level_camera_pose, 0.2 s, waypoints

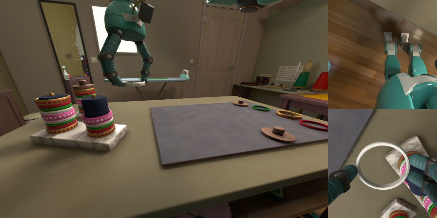R -82 22 289, -1 100 -1, -66 -1 -75, 62, tips 0 -40 146, 12 40 146, -12 39 147. L -274 -112 -8, 0 100 0, 83 0 56, 126, tips 0 75 145, 12 -74 147, -12 -74 147. Base. Head -34 20. Camera 192, 0 34 94, 100 0 0
R479506322499600499434499425062t500500500i500500500m500500500 L431472248500600500583500556126t500500500i500500500m500500500 B500500500 E500500

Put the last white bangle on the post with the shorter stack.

R466506320499600499434499425059t500502500i500499500m500499500 E501500
